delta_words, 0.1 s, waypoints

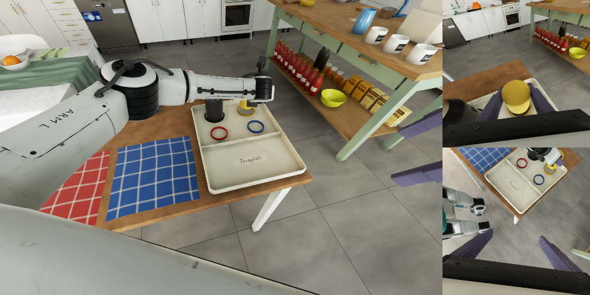R 352 255 188, -24 95 18, 61 0 79, 128. L 107 408 596, 2 61 79, 100 0 -3, 63. Base. Head 14 52. Camera 481, 0 78 62, 100 0 0

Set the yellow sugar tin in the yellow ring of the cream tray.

R right 0 tipaway 0 close 1 L down 20 close 19 E501499
